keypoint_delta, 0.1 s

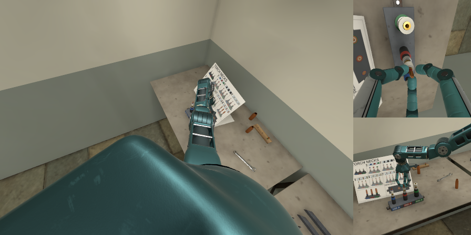R 157 712 498, -26 96 3, -95 -27 15, 16, tips 0 -16 153, 14 8 152, -14 8 152. Base. Camera 867, 0 85 53, 100 0 0

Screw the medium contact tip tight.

R496499509513502495505503469i500500500m500500500 B500500500
